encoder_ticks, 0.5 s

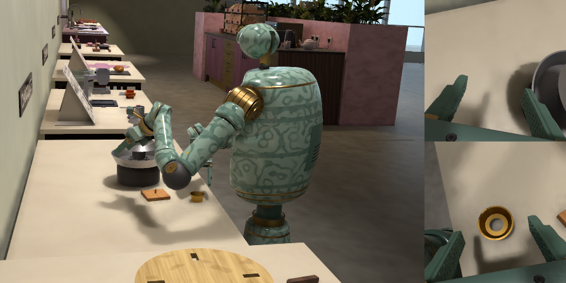R joints 42 13 -70 110 90 -85 -13, 258 116 65, -30 62 -72, 90 44 0, 83. L joints 32 41 -27 131 61 -113 81, 502 244 187, 71 0 -71, 0 -100 0, 70. Torso joints 345. Base. Camera -492 1874 708, 36 -90 -24, -92 -38 5
2522,2198,1250,3302,3069,1080,1901,83,2417,2511,1741,3543,2739,761,2964,70,345,0,0,2048

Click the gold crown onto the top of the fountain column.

2476,2155,1238,3242,3009,1105,1862,83,2418,2511,1741,3543,2741,759,2965,70,344,0,0,2048
